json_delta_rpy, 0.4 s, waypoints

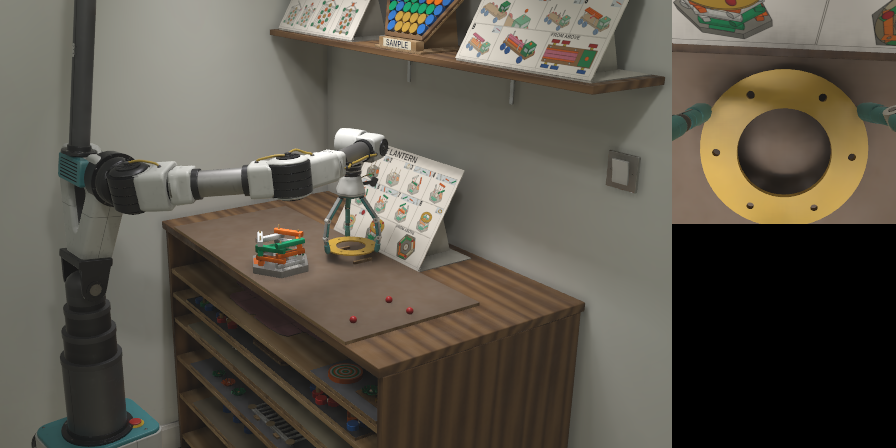R 653 -325 45, 0 0 -100, -56 -83 0, 142, tips 0 -77 200, 68 39 200, -66 38 200. Base. Camera -819 -2055 863, 60 73 -32, 77 -63 0

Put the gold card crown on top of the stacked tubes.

{"arm": {"position": {"x": -110.5, "y": 33.1, "z": 99.0}, "rotation": {"roll": -0.1, "pitch": 0.2, "yaw": -16.4}, "grip": 0.73, "thumb": {"thumb_x": 0.0, "thumb_y": 5.6, "thumb_z": 1.6}, "index": {"index_x": -8.9, "index_y": -5.6, "index_z": 1.2}, "middle": {"middle_x": 9.4, "middle_y": -5.1, "middle_z": 1.6}}, "base": {"forward": 0.2, "left": -0.2, "turn_left": 0.0}}
